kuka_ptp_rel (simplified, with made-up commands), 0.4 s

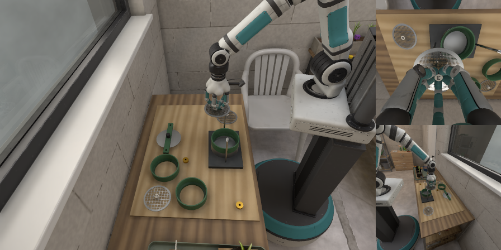R joints -22 14 118 0 48 -30, 479 166 237, 0 0 -100, 62 78 0, 12, tips 0 -14 146, 14 -4 147, 8 12 147, -8 11 146, -13 -4 147. Torso joints 728. Base. Camera 299 939 903, 28 -65 -70, -94 -33 -6

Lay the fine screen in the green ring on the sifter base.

PTP_REL {A1 -8.53, A2 1.05, A3 4.97, A4 0.04, A5 -6.03, A6 8.50}
GRIP(0.1)
